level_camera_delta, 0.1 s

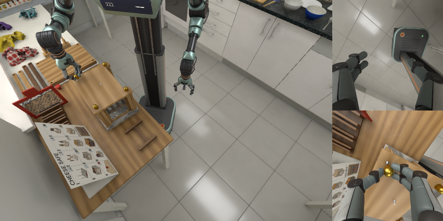R -525 678 633, 1 100 -1, 36 0 93, 13, tips 0 -15 145, 12 15 146, -12 15 146. L 106 905 694, 0 100 0, -98 0 19, 90, tips 0 54 145, 12 -53 147, -12 -53 147. Base. Camera 1734, -2 86 51, 100 2 0

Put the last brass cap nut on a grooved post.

R492503501500500501487t500511496i500490496m500493498 L500500500500500500501t500500501i500500500m500500500 B500500500
